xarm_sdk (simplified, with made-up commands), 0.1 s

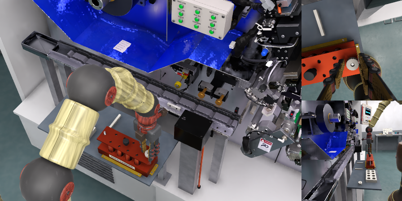R 503 170 117, -1 -1 -100, 10 -99 0, 34. Base. Camera -29 -457 1428, 42 47 -78, 73 -68 -2
arm.set_servo_cartesian([503.1, 169.8, 116.9, 179.8, 0.6, 5.7])
arm.set_gripper_position(219)
base.move(0.0, 0.0, 0.0)

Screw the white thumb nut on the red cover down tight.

arm.set_servo_cartesian([502.9, 169.0, 117.0, 180.1, 0.8, 6.4])
arm.set_gripper_position(0)
base.move(0.0, 0.1, 0.0)
